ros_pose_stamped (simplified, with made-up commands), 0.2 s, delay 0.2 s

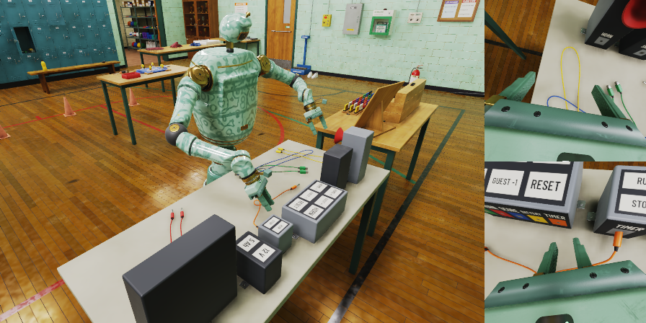R 580 -346 80, 52 21 -83, 38 -92 0, 30. L 445 309 161, 55 -1 -83, 0 -100 1, 110. Base. Camera 1095 -1084 754, -59 66 -47, 75 66 -1
right_pose: {position: {x: 0.5796, y: -0.3459, z: 0.0800}, orientation: {x: -0.938, y: -0.186, z: -0.288, w: 0.058}}
right_gripper: {position: 0.0305}
left_pose: {position: {x: 0.4447, y: 0.3088, z: 0.1607}, orientation: {x: 0.957, y: 0.003, z: 0.289, w: 0.006}}
left_gripper: {position: 0.1100}
base: {forward: 0.0000, left: 0.0000, turn_left: 0.000}

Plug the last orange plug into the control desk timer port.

right_pose: {position: {x: 0.5555, y: -0.2193, z: 0.0784}, orientation: {x: -0.860, y: -0.414, z: -0.265, w: 0.134}}
left_pose: {position: {x: 0.4447, y: 0.3087, z: 0.1607}, orientation: {x: 0.957, y: 0.003, z: 0.289, w: 0.006}}
base: {forward: 0.0002, left: 0.0000, turn_left: 0.000}
